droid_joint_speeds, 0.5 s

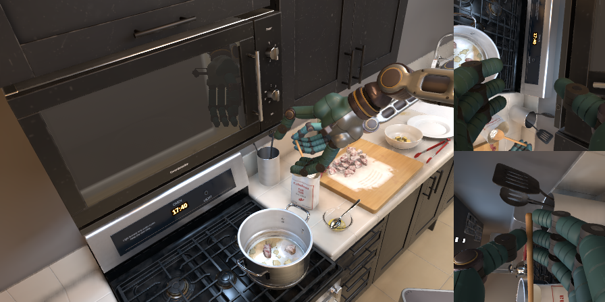R joints 79 71 61 103 -54 -24 130, 883 -480 245, 98 15 -11, -8 -20 -98, 6, tips 0 -18 231, 37 16 234, 0 17 234, -37 16 234. L joints 22 36 56 91 101 -45 28, 924 59 569, 73 -16 -67, 55 -44 71, 83, tips 0 57 232, 37 -55 234, 0 -54 234, -37 -55 235. Torso joints 279. Camera 944 901 1164, 18 -80 -57, -98 -14 -11

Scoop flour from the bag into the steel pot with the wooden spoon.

[0.04, 0.08, 0.07, -0.03, -0.02, 0.10, 0.13, 1.00, 0.000, 0.000, 0.000, 0.000, 0.000, 0.000, 0.000, 0.000, 0.000, 0.000, 0.000, 0.000, 0.00, 0.00, 0.00, 0.00, 0.00, 0.00, 0.00, 0.58, 0.000, 0.000, 0.000, 0.000, 0.000, 0.000, 0.000, 0.000, 0.000, 0.000, 0.000, 0.000, 0.000]
